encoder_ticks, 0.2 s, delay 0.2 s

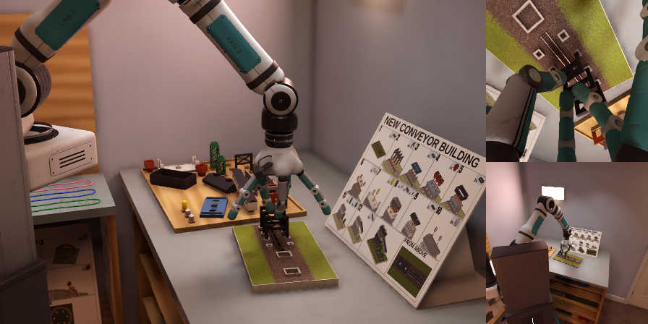R joints 57 38 103 4 41 -100, 355 -436 94, 2 5 -100, 76 65 4, 13, tips 0 -15 146, 102 -33 138, 9 12 147, -9 11 147, -102 -33 138. Torso joints 763. Base. Camera -912 -1141 661, 81 50 -30, 52 -85 -2
2697,2478,3220,2088,2513,908,13,0,-15,146,102,-33,138,9,12,147,-9,11,147,-102,-33,138,763,0,0,2048

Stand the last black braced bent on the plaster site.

2607,2448,3232,2098,2527,977,14,0,-16,146,112,-37,131,9,13,146,-9,12,146,-113,-37,130,763,0,0,2048
